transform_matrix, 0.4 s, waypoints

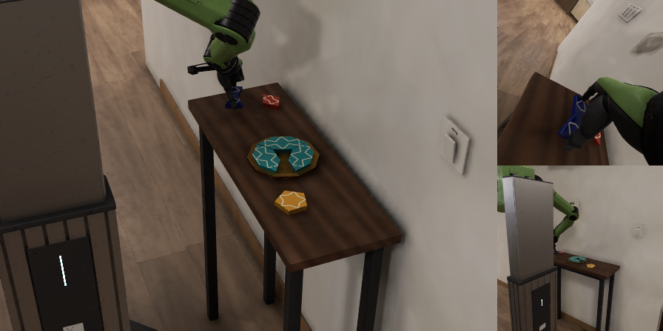R 281 -545 53, -4 -23 -97, 95 -32 4, 60, tips 15 -4 125, 15 96 126, 6 45 63, -10 43 56. Base. Camera -1532 52 1209, 76 -27 -59, -33 -94 0
matrix: 0.323 0.945 -0.039 0.281 0.917 -0.323 -0.235 -0.545 -0.234 0.040 -0.971 0.053; gripper: 0.060; thumb: 0.015 -0.004 0.125; index: 0.015 0.096 0.126; middle: 0.006 0.045 0.063; ring: -0.010 0.043 0.056
base: 0.000 0.000 0.000

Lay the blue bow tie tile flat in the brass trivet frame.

matrix: 0.098 0.995 0.037 0.273 0.970 -0.087 -0.226 -0.552 -0.222 0.058 -0.973 0.056; gripper: 0.045; thumb: 0.015 0.014 0.127; index: 0.016 0.077 0.127; middle: 0.006 0.044 0.063; ring: -0.010 0.042 0.056
